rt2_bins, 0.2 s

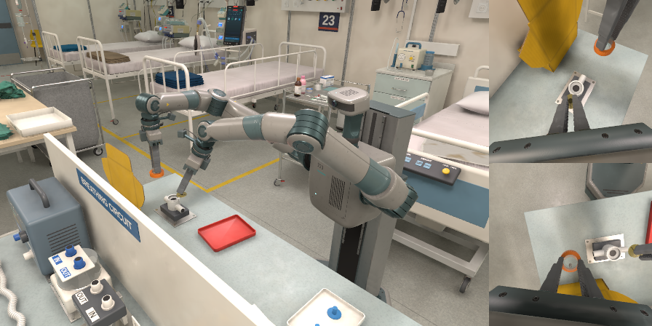R 677 -410 147, 0 -1 -100, 9 100 -1, 35. L 642 -231 128, 35 -29 -89, -64 -77 0, 11. Base. Camera 996 792 755, -47 -77 -44, -86 52 1

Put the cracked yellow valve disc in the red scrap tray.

0 128 128 128 128 128 128 197 112 159 122 130 128 137 239 128 128 128
